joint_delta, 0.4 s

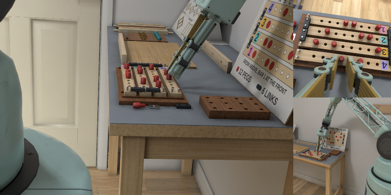R joints 35 54 85 27 61 -141, 769 -352 60, 1 47 -88, 100 -1 0, 21. Torso joints 104. Camera -285 -147 327, 94 -12 -32, -10 -99 6

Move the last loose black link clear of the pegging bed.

R494445583458423732523
